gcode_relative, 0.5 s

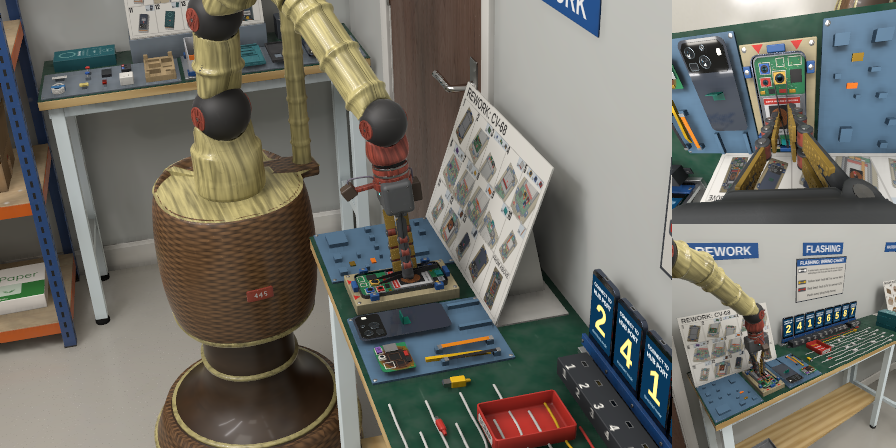R 584 193 852, 10 7 -99, -98 18 -9, 12. Base. Camera 2009 -394 1782, -84 27 -48, 34 94 -7

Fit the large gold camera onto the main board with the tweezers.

G91 G1 X2.5 Y0.4 Z-1.7 A-0.6 B4.7 C0.0 S21.4
